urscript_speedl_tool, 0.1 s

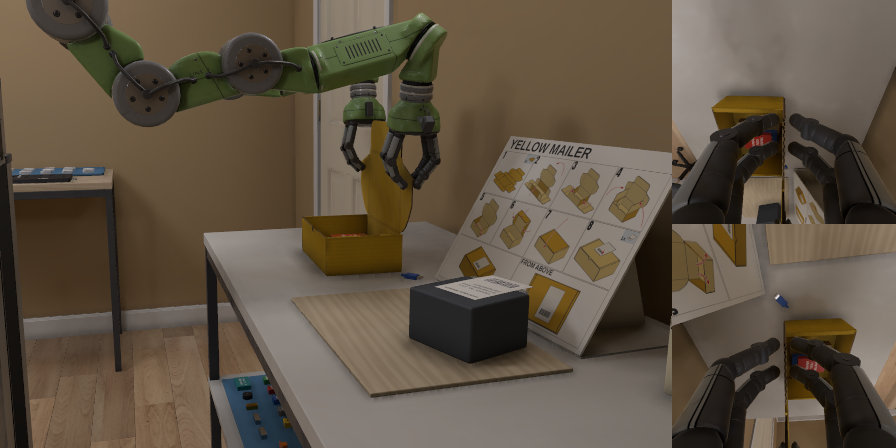R 136 158 1305, -5 98 17, -97 -1 -23, 10, tips 18 -12 147, 18 15 146, -18 13 146, -18 -13 147. L 67 159 1577, 4 99 -17, 97 0 24, 10, tips 19 13 146, 18 -13 146, -18 -13 147, -18 13 147. Base. Camera 1123, 0 18 98, 100 0 0

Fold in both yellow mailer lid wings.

speedl(in_tool([0.000, 0.000, 0.000, 0.00, 0.00, 0.00]), a=5) # right
rq_move(250) # right
set_thumb([0.000, 0.014, 0.000]) # right
set_index([0.000, 0.000, 0.000]) # right
set_middle([0.000, -0.014, 0.000]) # right
set_ring([0.000, 0.014, 0.000]) # right
speedl(in_tool([0.000, 0.000, 0.000, 0.00, 0.00, 0.00]), a=5) # left
rq_move(252) # left
set_thumb([0.000, 0.000, 0.000]) # left
set_index([0.000, 0.014, 0.000]) # left
set_middle([0.000, 0.014, 0.000]) # left
set_ring([0.000, -0.013, 0.000]) # left
set_base([0.000, 0.000, 0.00])
